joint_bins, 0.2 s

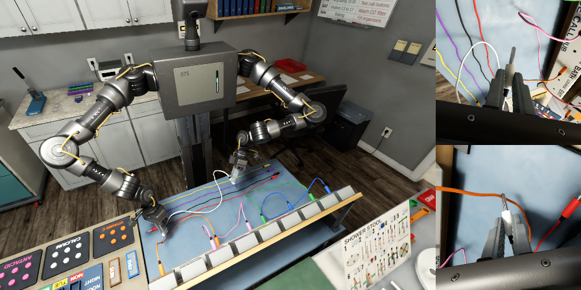R joints 70 50 -122 107 -24 -31 0, 449 -303 89, 31 16 -94, -71 -62 -34, 12. L joints 66 29 -108 128 -43 -50 55, 364 64 182, 28 -43 -86, 89 -21 40, 13. Torso joints 929. Base. Camera 953 -230 944, -72 27 -64, 36 93 -1

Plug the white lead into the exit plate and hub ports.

124 137 130 125 151 146 107 1 110 116 136 119 167 110 85 1 129 128 128 128
